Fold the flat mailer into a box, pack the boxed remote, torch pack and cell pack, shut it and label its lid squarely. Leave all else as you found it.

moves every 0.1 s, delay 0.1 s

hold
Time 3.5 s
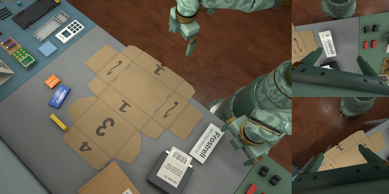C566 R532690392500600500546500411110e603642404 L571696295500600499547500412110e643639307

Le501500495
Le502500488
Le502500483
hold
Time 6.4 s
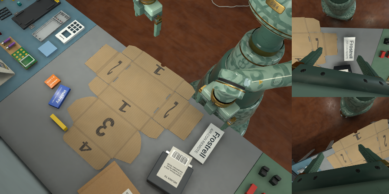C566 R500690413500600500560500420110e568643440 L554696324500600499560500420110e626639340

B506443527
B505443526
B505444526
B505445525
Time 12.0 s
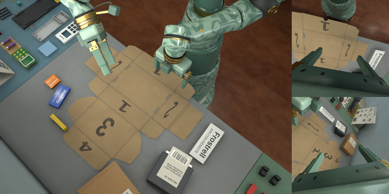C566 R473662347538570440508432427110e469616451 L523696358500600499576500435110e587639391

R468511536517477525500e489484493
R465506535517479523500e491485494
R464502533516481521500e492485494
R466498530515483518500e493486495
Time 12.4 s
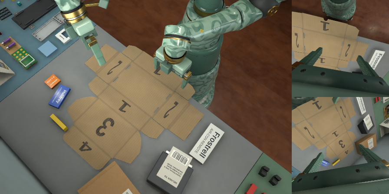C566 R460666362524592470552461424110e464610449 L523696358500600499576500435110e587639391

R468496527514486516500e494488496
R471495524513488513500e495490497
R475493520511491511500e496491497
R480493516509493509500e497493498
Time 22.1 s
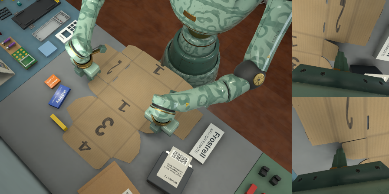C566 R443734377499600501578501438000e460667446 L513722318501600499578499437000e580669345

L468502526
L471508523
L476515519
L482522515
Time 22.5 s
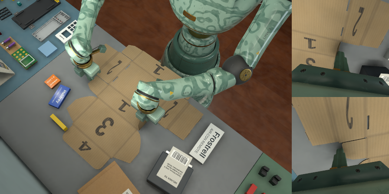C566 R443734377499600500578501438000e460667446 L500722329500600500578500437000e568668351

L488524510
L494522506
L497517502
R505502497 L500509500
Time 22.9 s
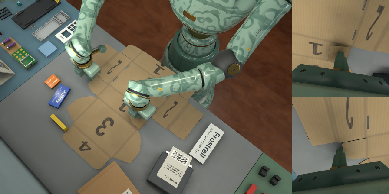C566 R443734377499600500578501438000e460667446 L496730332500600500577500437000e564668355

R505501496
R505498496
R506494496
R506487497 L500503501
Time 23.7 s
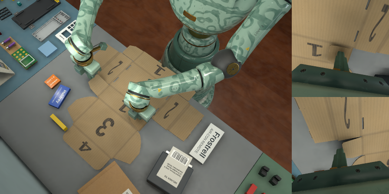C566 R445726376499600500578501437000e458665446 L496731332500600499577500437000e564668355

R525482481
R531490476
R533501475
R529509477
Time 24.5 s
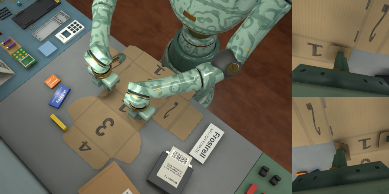C566 R463726361500600500578500438000e469665433 L496731332500600500577500437000e564668355

R503516498
R500509500
hold
hold
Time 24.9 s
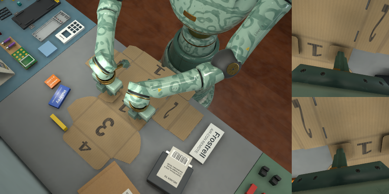C566 R465732359500600500578500438000e472665430 L496731332500600500577500437000e564668355

R499500501 L500499501
R498490502 L502490499
R495480504 L505480497
R491474508 L509474493
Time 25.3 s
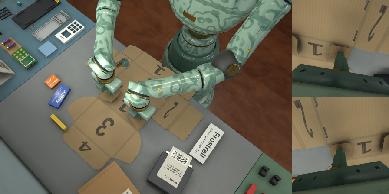C566 R465730360500600500578500438000e471666431 L496729332500600500577500437000e564669355

R487476512 L514476489
R482481514 L518481486
R481486520 L524486486
R485490533 L535490492
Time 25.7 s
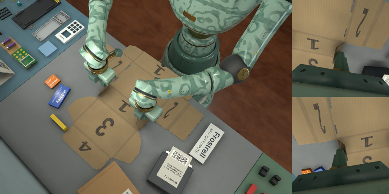C566 R459721365500600499578500438000e465665436 L502720327499600500577500437000e570668350

R493493545 L544493502
R505497550 L548497516
R516500551 L547500527
R522502552 L546502532
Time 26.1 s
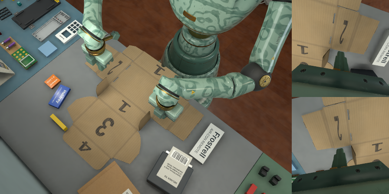C566 R458718383499600499578500438000e457668453 L520717330499600499577500437000e587673346

R523502552 L546502533
R523502551 L545502533
R523503551 L545502533
R523503551 L545502533e545500507
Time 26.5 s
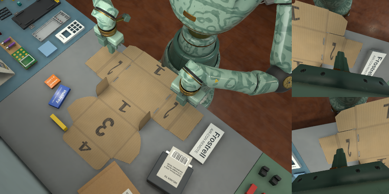C566 R467719404499600499578500438000e452670472 L538718343499600499577500437000e608676346

R520502545 L540502530e539499509
R513501527 L524501519
hold
R500501500501500499500
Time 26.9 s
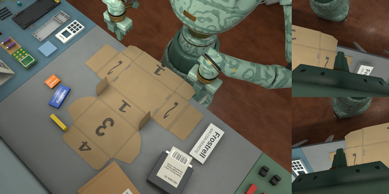C566 R473719418499600499578500438000e451668487 L552718353499600499577500437000e623675349

hold
hold
R502512500 L500512500500501500500
R503525498500501500500 L499525499
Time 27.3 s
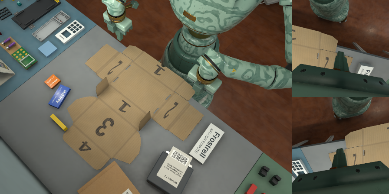C566 R473720418500600500578500438000e451668487 L551719352500600500577500437000e623675349

R504531497 L498531499500501500500
R503529498500501500500 L498529499500501500500
R502524499 L499524500
R502517499 L499517501
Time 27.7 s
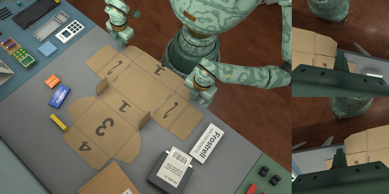C566 R474732417500600500577500437000e456673487 L551731352500600500576500435000e623679354

R504508496 L496508504
R508504494 L493503506
R509504493 L493503507
R507502494
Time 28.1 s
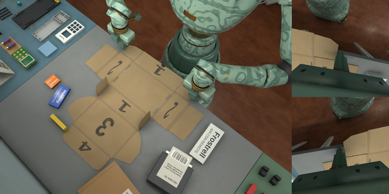C566 R475734417499600501578501437000e457675486 L550733353500600499576499435000e622681356

R505500496 L497503503501501501500
R503496497
R504489496
R505482495
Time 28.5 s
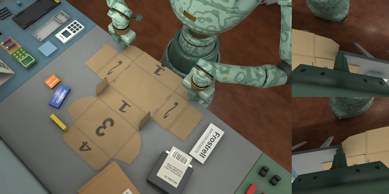C566 R476733416499600501577501437000e457675485 L550734353500600499576499435000e621681356

R509478494 L497503502
R512477491
R518478486
R523481481
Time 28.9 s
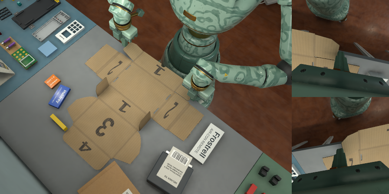C566 R478724414499600501577502437000e455673482 L550734353500600499576499435000e621681356

R530489476
R533500473e515513468
R529506476
R525514480
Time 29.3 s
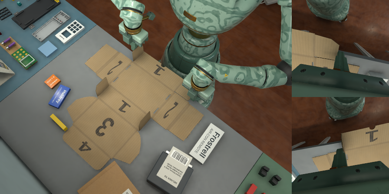C566 R490721404500600500577500437000e457674470 L550734353500600499576499435000e621681356

R519520485
R513524489
R507522494
R503518497
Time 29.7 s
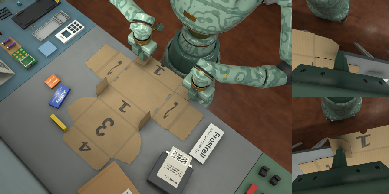C566 R498729399500600500577500437000e465680463 L549734353500600499576499435000e621681356

R500510499 L497502503
L496501503
L496498503
L496495503
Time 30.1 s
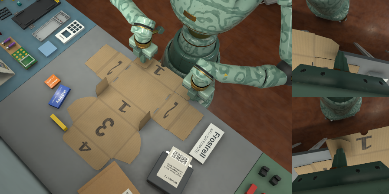C566 R498732398500600500577500437000e467681463 L549733353501600499576499435000e621681356

L496488504e498500499
L495482505
L492478507
L489477509
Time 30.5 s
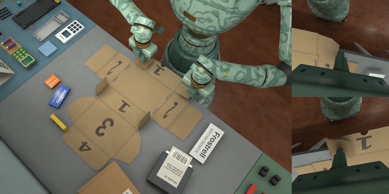C566 R498732398500600500577500437000e467681463 L549728354501600499576499435000e620681355

L483478514
L478481519
L472488525
L468499528e467510508
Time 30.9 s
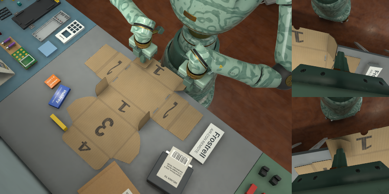C566 R498732398500600500577500437000e467681463 L541719361500600499576499435000e610679350

L471507524e470513515
L476514521
L482520516
L487523512
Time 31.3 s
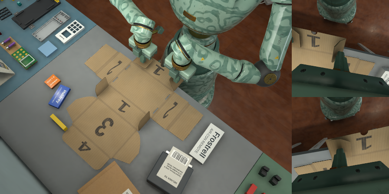C566 R498732398500600500577500437000e467681463 L531724369500600500576500435000e601683355

L492522507
L496518503
L499510500
hold
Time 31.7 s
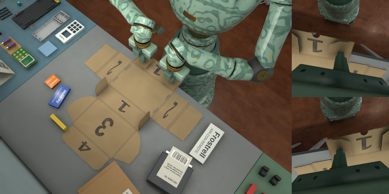C566 R498732398500600500577500437000e467681463 L528732372500600500576500435000e599687361

hold
R500502500 L501500499
R499493501 L502491498
R497482503 L504481496
R492475507 L508475492
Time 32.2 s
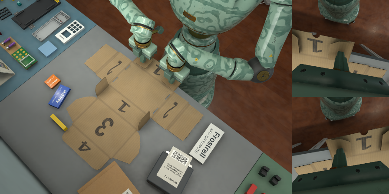C566 R498731398500600500577500437000e466681463 L528731371500600500576500435000e599687360

R487476511 L513476490e509490486
R483481514 L517480486e514490486
R479484515500500500510 L519484485500501500510e518490486
R472486513500496500507e485489518 L520482488500504500507e518488485
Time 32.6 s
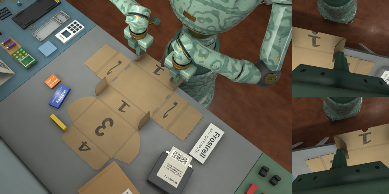C566 R492721403500600499577500437000e458675468 L534720366499600500576501435000e604682353

R466485508500492500504e485488516 L518478494499509501500
R469488499501487500500e489489506 L510480503498514502506
R475491490500483501518e494492496 L501487511498517502512
R480493484500481501500e497495490 L495491516498518502500e492497496
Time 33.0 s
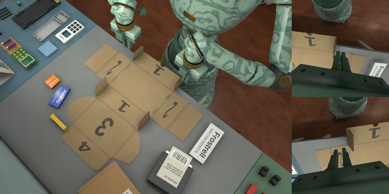C566 R481716405500600500584499445014e454671472 L540713365497600499568501426004e608678349

R483493483500481500509e499496488 L493493519498518503504e489495494
R483493483500482500500e500496487 L491494520497519502500
R484493483500482501508e500497487 L490496521497519502500
R484494483500481501500 L487498522498518501500e480501502
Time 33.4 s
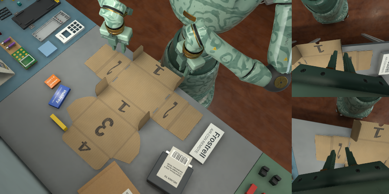C566 R473713399501600500595499470031e453669467 L537710372493600496546500411020e604677348

R485494483500481500509 L485500523498518501506e476498500
R485495482500481500500 L484501524497518500500
R488497482499482501509 L483502526497518500500
R489497482499482501500 L482502526497519500500e472500507
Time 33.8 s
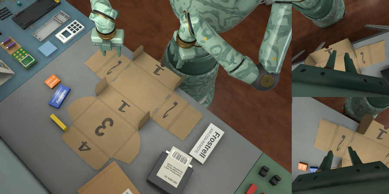C566 R465711390501600500600499500057e454668460 L530710383491599494518496402026e591677350

R491498482500481501508 L483503526497519500504e472498507
R492499481500481501500 L483502525497519500500
R494500480499482500509 L482502526498518500500
R495501480499482500500 L482502526498518500500
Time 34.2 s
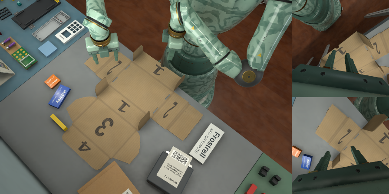C566 R461710382500600500596500527074e456667452 L522711393490599492490491401030e580677354

R496502481500481501509 L482502526497518501505
R497501480500481501500 L482503526497519501500e480506522
R497502480499481501508 L483503526497519500500e482506523
R497502480499481500500 L483502526497518500500e482505523
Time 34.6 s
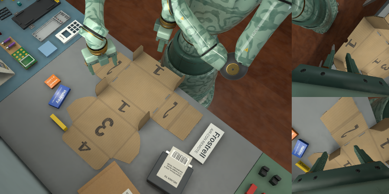C566 R460711375500600500587500549083e459666446 L516712403488599491467487406035e573679360

R496502481500482500509 L482502526497518500505
R497502480500482501500 L482502526497518500500
R497502481499483501500 L484502524498517501500
R499501488499489500500 L490501516499511501500
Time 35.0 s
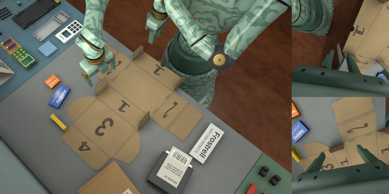C566 R458713366500600500569500573100e464663436 L507714415486598490441483421040e563679372

hold
R500499500
R500499501500500501500 L500499500500500500500
hold
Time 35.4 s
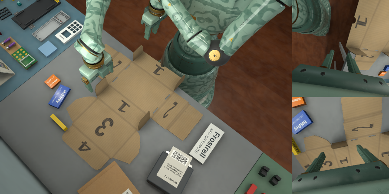C566 R458713364500600500564500577100e464663435 L506714418484598490436482425040e562679373

hold
R500500500
hold
R501509500 L499507500
R501526501 L496520500499500501500
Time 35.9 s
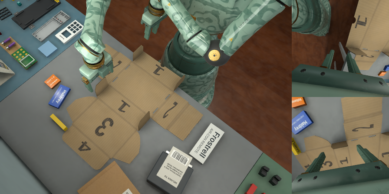C566 R458713364500600500564500577100e464663435 L505714418484598490436483425040e562679373

R502540502 L494530501498500502500
R502544502 L494533502498500502500
R501539501 L493526499
R501530501 L492513495
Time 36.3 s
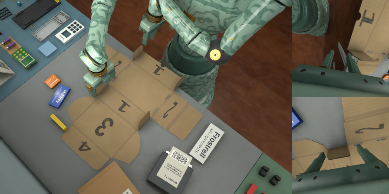C566 R458729364500600500564500577100e468667435 L503726418483598488436480426040e564682376

R501518501499500500500 L492500491499500502500
L493491491497500503500
L492488489494500505500
L489487486492500507500
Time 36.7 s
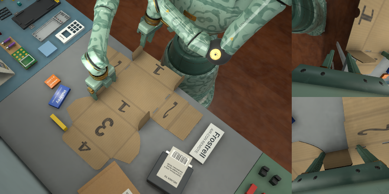C566 R459734364500600500563499577099e470667434 L500725415479597484437474427039e564681375

L487487484490500508500
L484488481490499509500
L482490478490499508494
L480491475491500507500
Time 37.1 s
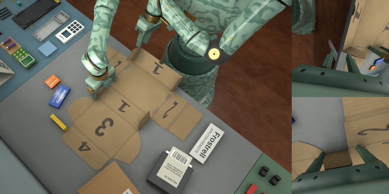C566 R459734364500600500563499577099e470667434 L495720410470592473441460430039e562680374

L479493474492500506492
L479497473494500506500
L482498475495500504500
L486497479
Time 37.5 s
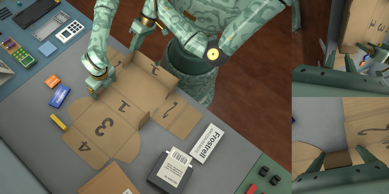C566 R459734364500600500563499577099e470668434 L487717400462585464445448435029e560677371

L494496483503501499500
L503498485511502498500
L509502486517503497500
L509506488518504496500
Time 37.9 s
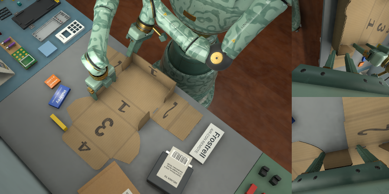C566 R459734364500600500564499577099e470668434 L486716395463589473442455432030e561674365

L507510491518504496493
L504513494518504498500
L503515496519503499494
L502517498519502500500
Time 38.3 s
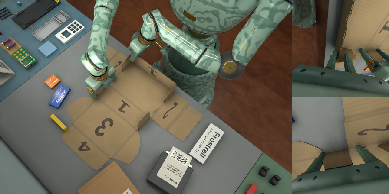C566 R459734364500600500564499577099e470668434 L489720392466594500437476426017e569674357

L502518499519501500496
L502517499519501500500
L501513498514501500500
L500507498507500500500
